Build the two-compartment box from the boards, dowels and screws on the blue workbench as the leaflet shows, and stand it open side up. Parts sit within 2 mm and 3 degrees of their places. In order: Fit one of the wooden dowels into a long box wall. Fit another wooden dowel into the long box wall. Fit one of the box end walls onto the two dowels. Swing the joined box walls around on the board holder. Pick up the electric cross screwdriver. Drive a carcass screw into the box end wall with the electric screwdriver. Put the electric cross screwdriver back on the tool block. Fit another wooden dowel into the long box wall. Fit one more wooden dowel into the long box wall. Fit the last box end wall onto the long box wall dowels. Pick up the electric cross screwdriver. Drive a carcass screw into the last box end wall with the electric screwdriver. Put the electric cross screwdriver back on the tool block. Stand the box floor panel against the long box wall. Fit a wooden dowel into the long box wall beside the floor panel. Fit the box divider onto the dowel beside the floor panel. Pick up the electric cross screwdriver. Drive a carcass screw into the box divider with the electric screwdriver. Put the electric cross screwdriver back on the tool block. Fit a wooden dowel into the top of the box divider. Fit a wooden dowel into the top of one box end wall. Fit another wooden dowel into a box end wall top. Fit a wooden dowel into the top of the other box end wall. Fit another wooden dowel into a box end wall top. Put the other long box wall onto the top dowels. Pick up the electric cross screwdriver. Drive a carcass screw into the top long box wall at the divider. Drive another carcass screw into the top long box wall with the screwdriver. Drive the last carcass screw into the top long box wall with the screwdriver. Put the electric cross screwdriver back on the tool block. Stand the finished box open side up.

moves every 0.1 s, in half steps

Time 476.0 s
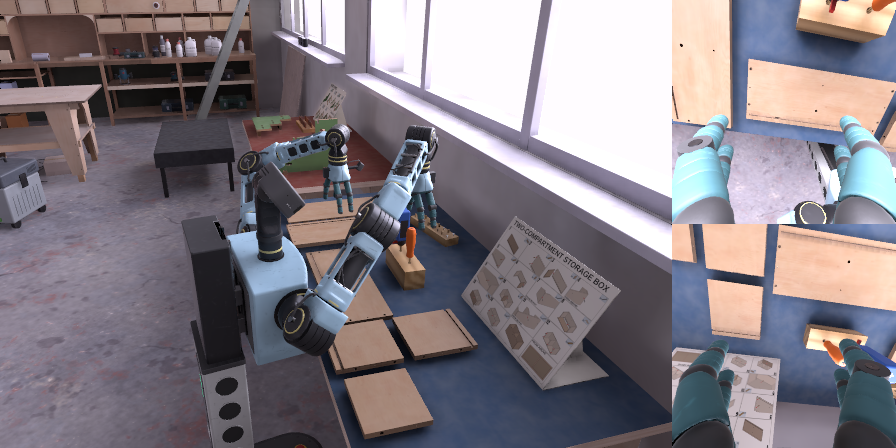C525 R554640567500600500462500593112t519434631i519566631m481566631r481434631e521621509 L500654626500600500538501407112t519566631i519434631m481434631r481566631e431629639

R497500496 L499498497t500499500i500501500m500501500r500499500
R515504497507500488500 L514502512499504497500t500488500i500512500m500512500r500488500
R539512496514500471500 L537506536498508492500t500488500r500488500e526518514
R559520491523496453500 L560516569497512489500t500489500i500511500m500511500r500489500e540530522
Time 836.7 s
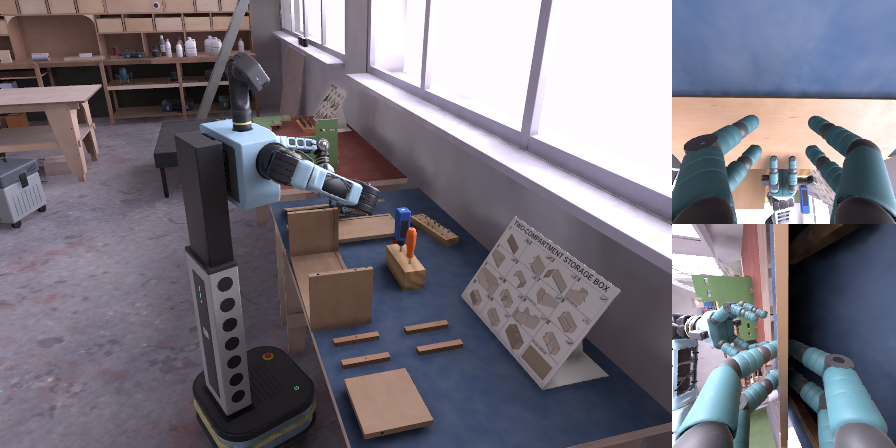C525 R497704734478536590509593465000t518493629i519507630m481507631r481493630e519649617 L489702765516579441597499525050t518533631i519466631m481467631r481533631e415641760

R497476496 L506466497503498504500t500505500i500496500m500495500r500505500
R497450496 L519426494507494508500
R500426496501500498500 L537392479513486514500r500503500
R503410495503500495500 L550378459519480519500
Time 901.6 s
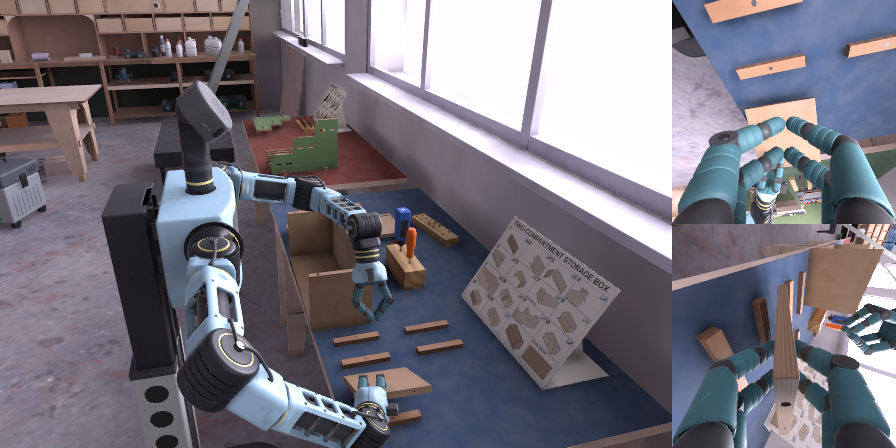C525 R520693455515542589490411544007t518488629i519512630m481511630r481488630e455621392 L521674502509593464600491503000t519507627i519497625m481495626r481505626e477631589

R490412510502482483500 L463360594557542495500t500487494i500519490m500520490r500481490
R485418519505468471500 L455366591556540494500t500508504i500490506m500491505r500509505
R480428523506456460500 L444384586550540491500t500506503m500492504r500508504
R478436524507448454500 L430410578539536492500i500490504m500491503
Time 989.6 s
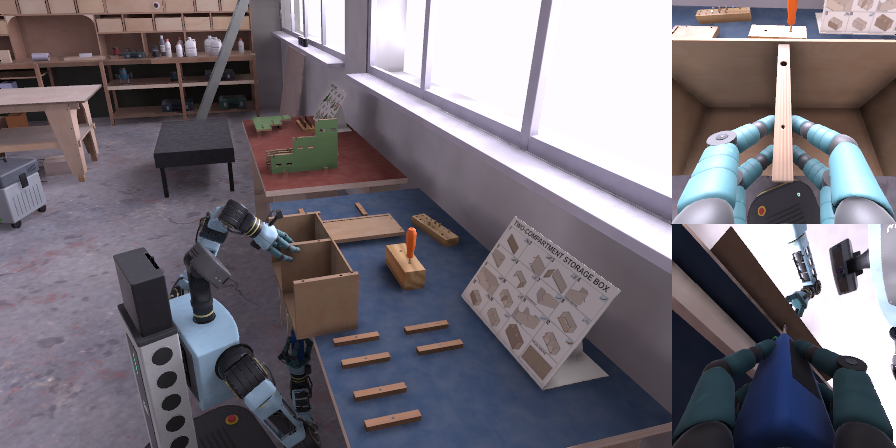C525 R465761584500400501441499419015t519485629i519516630m481518630r481483630e473797510 L464678583571567521527501404007t519511630i519487630m481487630r481511630e394679630

R498486499i503449447m503448443r502552438
R498488499i503449447m503448443r502552438
Ri503449447m503448443r502552438
Ri503449447m503448443r502552438
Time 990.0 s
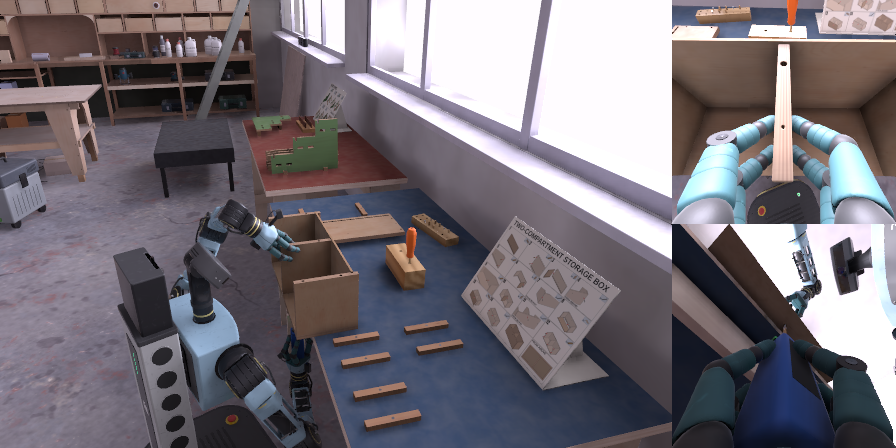C525 R465760584500400501441499419015t519485629i519516630m481518630r481483630e473797510 L464678583571567521527501404007t519511630i519487630m481487630r481511630e394679630

Ri503449447m503448443r502552438
Ri503449447m503448443r502552438
Ri503449447m503448443r502552438
R497494501i503449447m503448443r502552438
R497482501i503449447m503448443r502552438e510494499
R497476501i503449447m503448443r502552438
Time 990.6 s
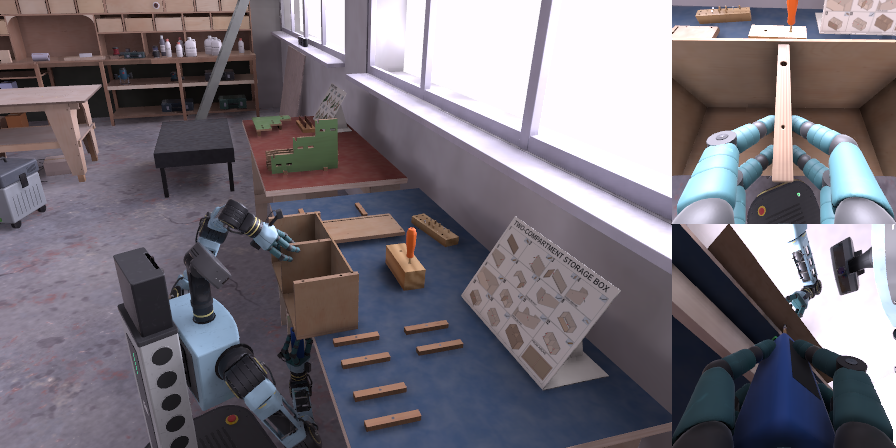C525 R465759584500400501441499419015t519485629i519516630m481518630r481483630e473797510 L464678583571567521527501404007t519511630i519487630m481487630r481511631e394679630

R498480499i503449447m503448443r502552438
R500488500i503449447m503448443r502552438
Ri503449447m503448443r502552438
Ri503449447m503448443r502552438
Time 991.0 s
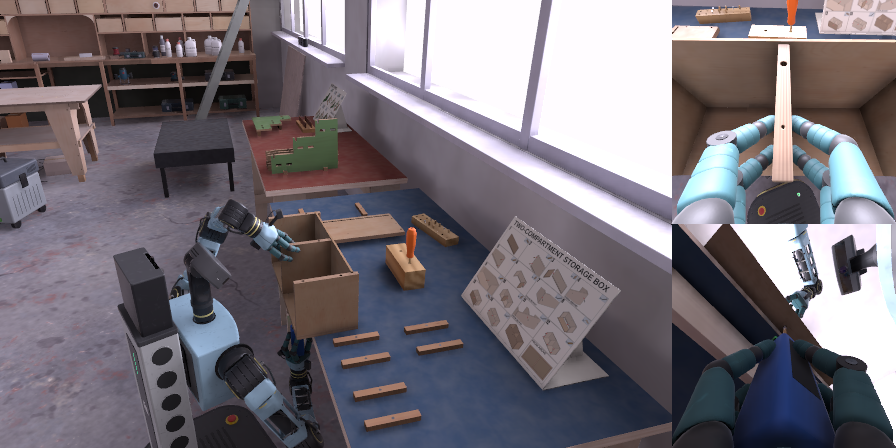C525 R465757584500400501441499419015t519485629i519516630m481518630r481483630e474796509 L464678583571567521527501404007t519511630i519487630m481487630r481511631e394679630

Ri503449447m503448443r502552438 Lt499464473
Ri503449447m503448442r502552438
R498496499i503449447m503448442r502552438 L497500501
R498492499i503449447m503448443r502552438 L497504501
R498490499i503449447m503448443r502552438 L497508501500500500500
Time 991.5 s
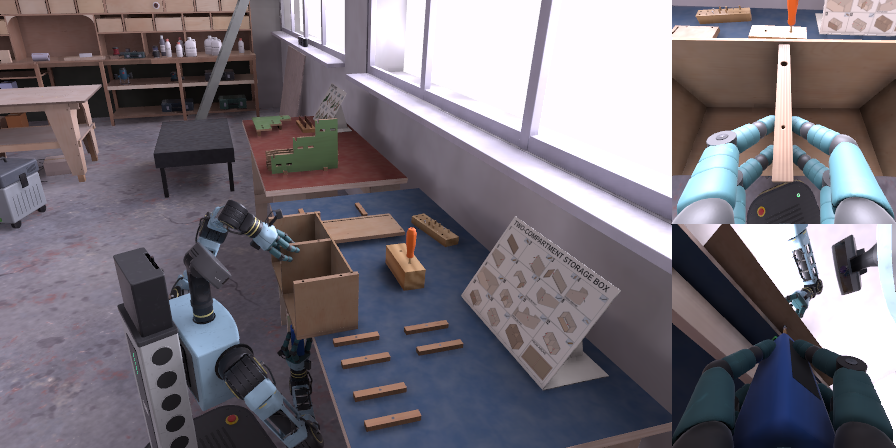C525 R465757584500400501441499419015t519485629i519516630m481518630r481483630e474796509 L464678583571567521528500404007t518511630i519488630m481487630r481511630e394679630

R497488501i503449447m503448442r502552438 L498512499
R497486501i503449447m503448442r502552438 L498516499
R497482501i503449447m503448442r503552438 L500520500
Rt499538470i500449446m500448446r500553444 L500520500
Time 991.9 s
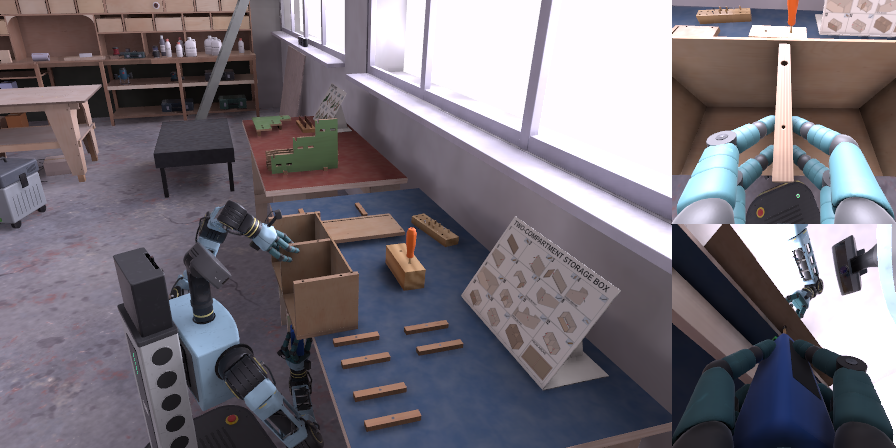C525 R465757584500400501441499419015t519485629i519516630m481518630r481483630e474796509 L464678583572566521528500404007t518511630i519488630m481487630r481511630e394679630

R500482500500500500500 L500520500t501462467i500550443m500550442r500450440
hold
hold
hold
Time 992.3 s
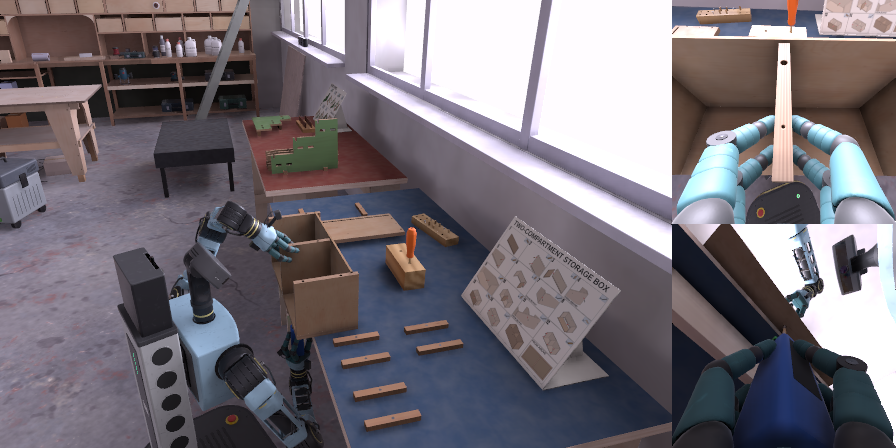C525 R465757584500400500441499420015t519485628i519516630m481518630r481483630e474796509 L464679583572566521528500404007t519511629i519488630m481487630r481511630e394679631

hold
R499480502
R499480502
R499478502
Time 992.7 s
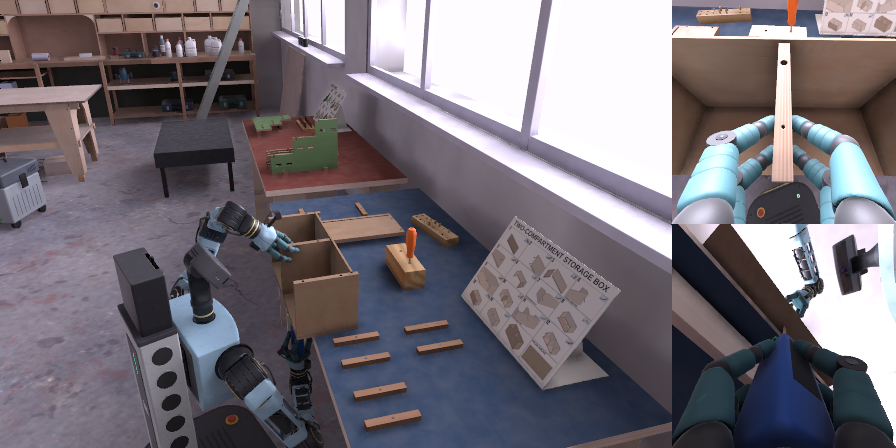C525 R465756584500400500441500420015t519485628i519516630m481518630r481483630e474796509 L464679583572566521528500404007t519511629i519488630m481487630r481511630e394679631

R497478501
hold
R497478501
hold
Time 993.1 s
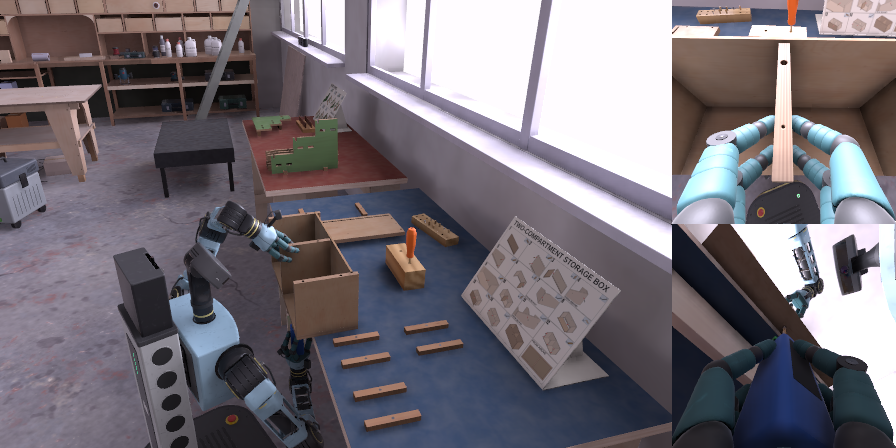C525 R465756584500400500440500420015t519485628i519516630m481518630r481483630e474796509 L464678583572567521528500404007t519511629i519488630m481487630r481511630e394679631

R499478502
hold
hold
R500478500
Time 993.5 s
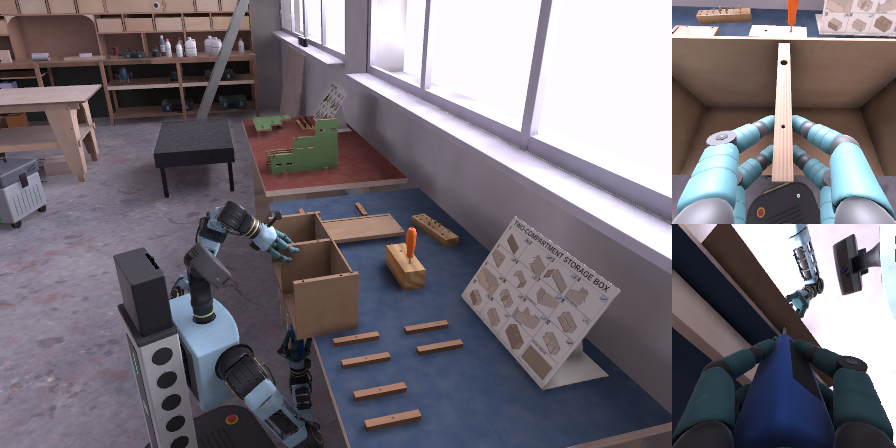C525 R465755584500400500440500420015t519485628i519516630m481518630r481483630e474796509 L464678583572567521528500404007t519511629i519488630m481487630r481511630e394679631

hold
hold
R497478501
hold
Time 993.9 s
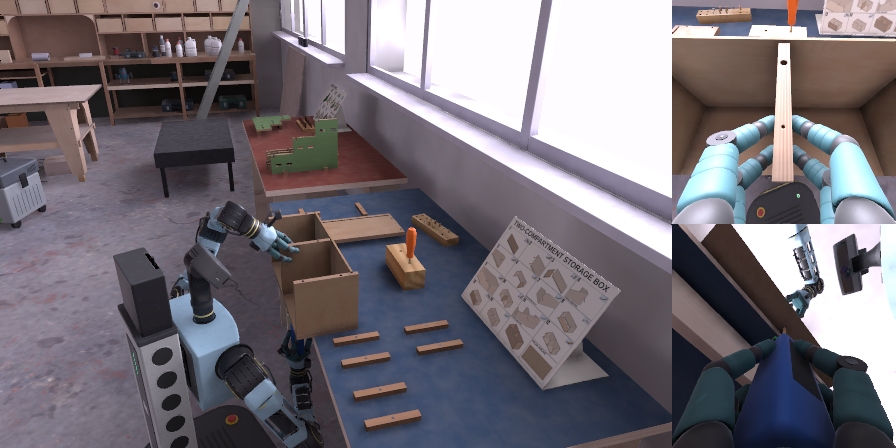C525 R465755584500400500440500420015t519485628i519516629m481518630r481483630e475796509 L464678583572567521528500404007t519511629i519488630m481487630r481511630e394679630

hold
hold
R499478502
hold
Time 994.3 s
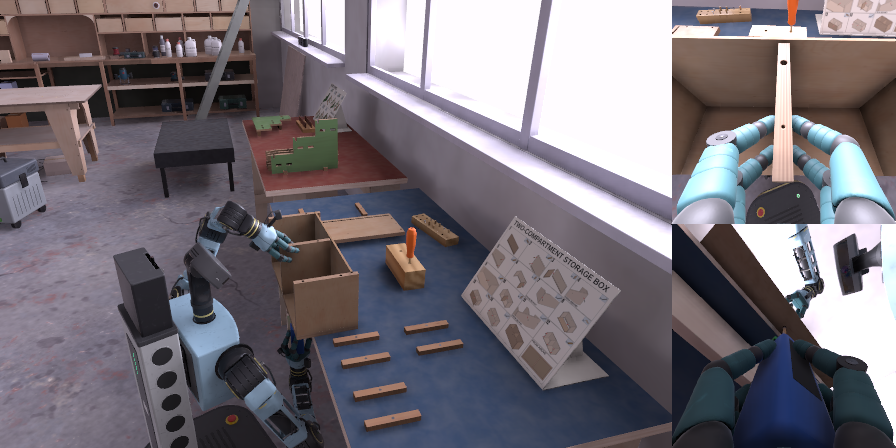C525 R465755584500400500440500420015t519485628i519516629m481518630r481483630e474796509 L464678582572567521528500404007t520511629i519488630m481487630r481511630e394679630

hold
hold
R497478501
hold
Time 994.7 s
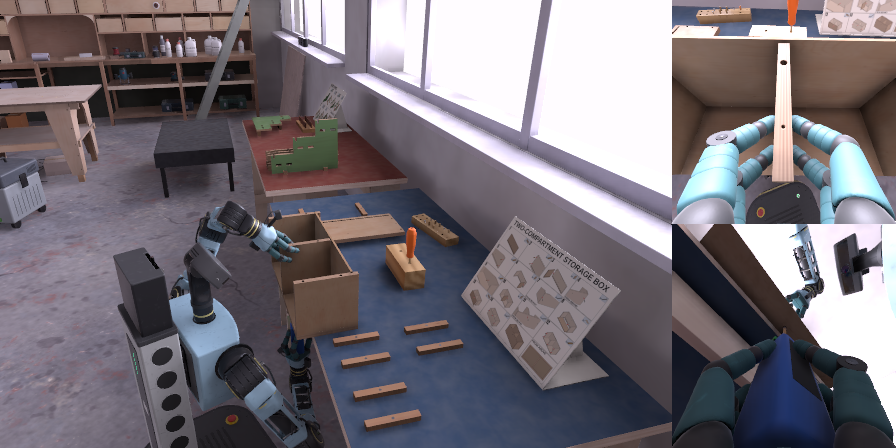C525 R465754584500400500440500420015t519485628i519516629m481518630r481483630e475796509 L464678582572567521528500404007t520511629i519488630m481487630r481511630e394679630

hold
hold
R499480502
R499478502
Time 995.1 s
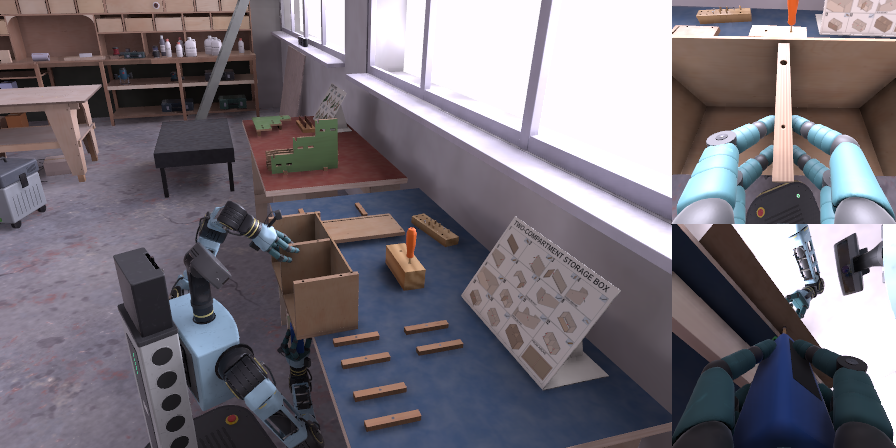C525 R465754584500400500440500420015t519485628i519516629m481518630r481483630e475796509 L464678582572567521528500404007t520511629i519488630m481488630r481511630e394679630

hold
hold
hold
R499478502
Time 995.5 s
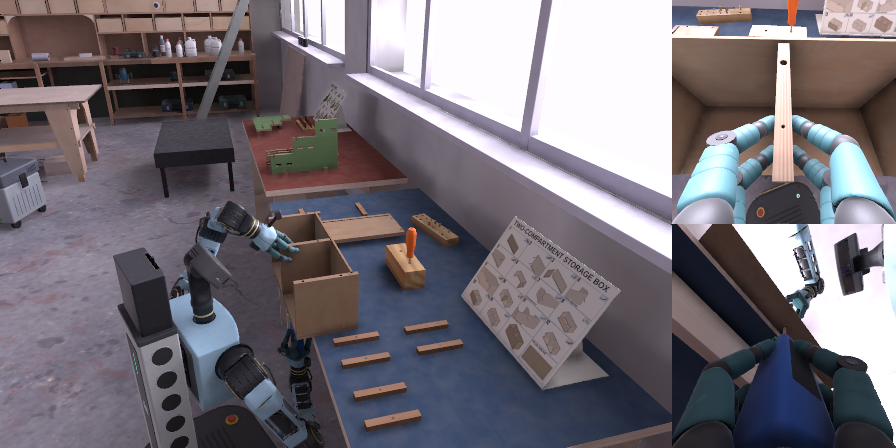C525 R465754584500400500440500420015t519485628i519516629m481518630r481483630e475796509 L464678582572567521528500404007t520511629i519488630m481488630r481511630e394679630

hold
hold
hold
R497478501
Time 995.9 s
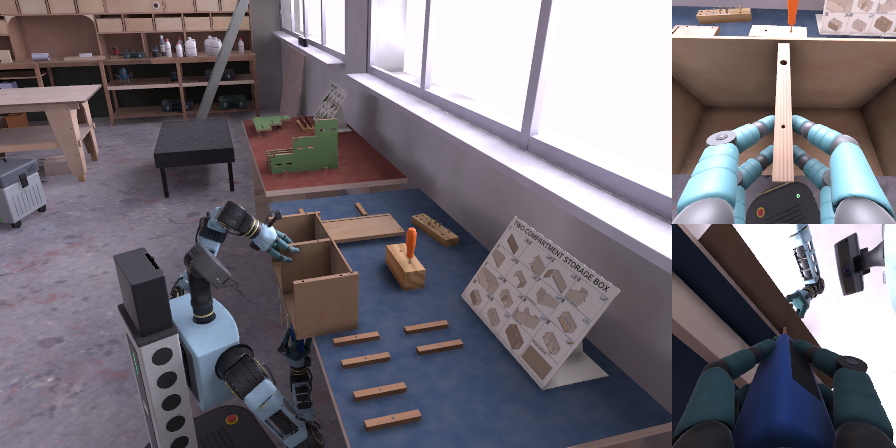C525 R465753584500400500440500420015t519485628i519516629m481518630r481483630e475795509 L464678582572567521528500404007t520511629i519488630m481488630r481511630e394679630

hold
hold
hold
hold
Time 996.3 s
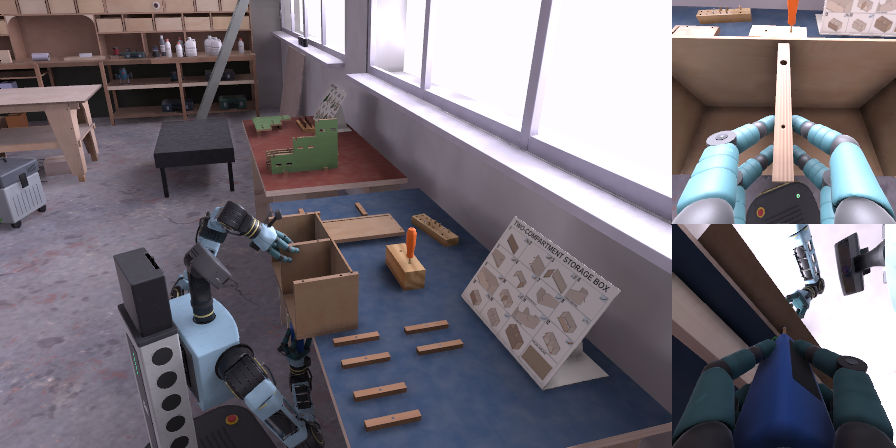C525 R465753584500400500440500420015t519485628i519516629m481518630r481483630e475795509 L464678582572567521528500404007t520511629i519488630m481488630r481511630e394679630

R499478502
hold
hold
hold
